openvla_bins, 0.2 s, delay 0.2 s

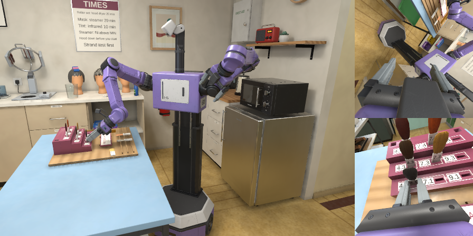R -483 111 1246, -77 63 -6, -29 -27 92, 21. L 145 -125 1022, -37 53 77, -57 -78 27, 94. Base. Camera 516, 1 -96 -27

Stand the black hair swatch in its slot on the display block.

128 128 128 128 128 128 89 128 128 128 128 128 128 255 128 128 128
